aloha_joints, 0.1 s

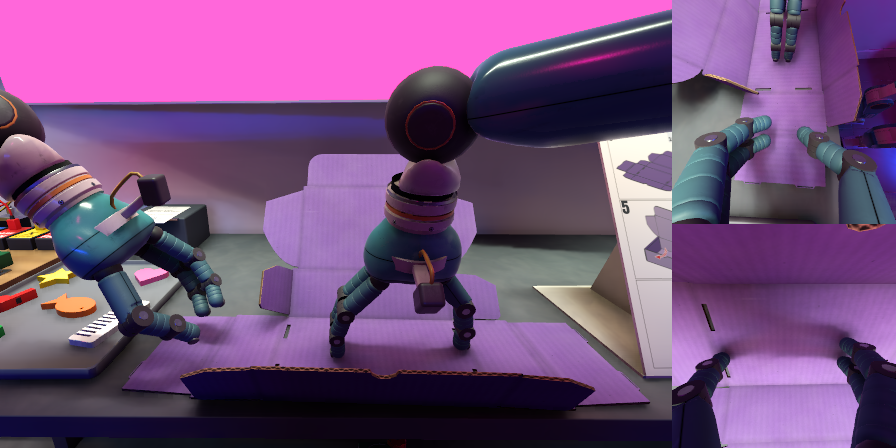R joints 85 41 -79 93 71 -75 -18, 510 -70 19, 19 2 -98, -2 100 1, 120, tips 0 -70 145, 12 68 146, -12 68 147. L joints 70 65 -68 95 111 -50 26, 502 147 54, 8 -61 -79, -99 4 -12, 28, tips 0 23 145, 12 -22 147, -12 -22 146. Torso joints 470. Base. Head 0 17. Camera 200 1 246, 96 0 -30, 0 -100 0
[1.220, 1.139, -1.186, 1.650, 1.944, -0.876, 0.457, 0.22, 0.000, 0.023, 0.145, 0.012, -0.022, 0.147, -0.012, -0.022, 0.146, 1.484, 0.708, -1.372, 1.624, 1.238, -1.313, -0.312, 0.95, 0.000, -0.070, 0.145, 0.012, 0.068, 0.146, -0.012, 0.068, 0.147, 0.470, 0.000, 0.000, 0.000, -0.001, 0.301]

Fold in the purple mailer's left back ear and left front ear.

[1.118, 1.262, -1.170, 1.828, 1.955, -0.755, 0.419, 0.22, 0.000, 0.023, 0.145, 0.012, -0.022, 0.147, -0.012, -0.022, 0.147, 1.467, 0.704, -1.385, 1.619, 1.231, -1.303, -0.310, 0.84, 0.000, -0.062, 0.148, 0.012, 0.056, 0.150, -0.012, 0.068, 0.147, 0.470, 0.000, 0.000, 0.000, -0.002, 0.301]
